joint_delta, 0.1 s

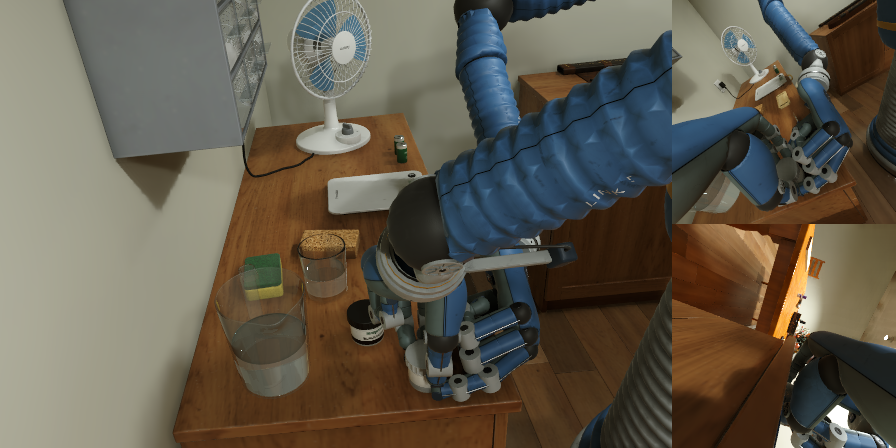R joints 81 9 52 95 134 -39 56, 665 217 16, 89 36 -27, -37 93 -1, 23, tips 27 44 197, 27 112 200, 11 72 101, -19 69 90. L joints 110 35 37 86 -18 -37 -85, 675 224 56, 0 0 -100, -10 99 0, 48, tips 30 -37 198, 42 -111 200, 11 -109 199, -18 -69 90. Torso joints 330. Camera 759 775 578, 2 -87 -50, -99 3 -10

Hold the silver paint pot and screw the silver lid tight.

R500505503497476516516487t500500500i500500500m500500500r500500500 L503503495507502511508487t501501500i500499501r500500500
